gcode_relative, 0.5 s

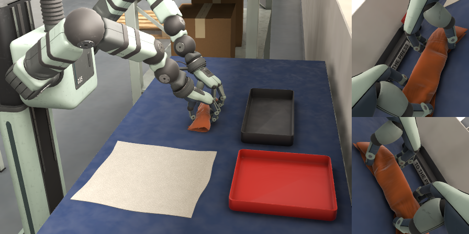R 519 -54 13, 2 6 -100, 90 42 4, 37, tips 15 17 104, 17 65 106, 3 67 105, -10 57 102. L 522 48 14, 2 -7 -100, -92 39 -5, 41, tips 20 -8 105, 17 -57 108, 3 -67 104, -11 -52 101. Base. Camera 752 -1247 606, -23 87 -43, 97 24 -4

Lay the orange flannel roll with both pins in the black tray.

T1 G91 G1 X19.0 Y-1.0 Z41.7 A0.0 B0.0 C0.0 S21.1
T1 M100 (thumb) -0.3 1.1 -0.1
T1 M100 (middle) 0.0 -1.0 0.7
T1 M100 (ring) 0.0 -2.4 0.0
T2 G91 G1 X20.0 Y-1.1 Z41.8 A0.0 B0.0 C0.0 S26.3
T2 M100 (ring) 0.0 0.9 0.0
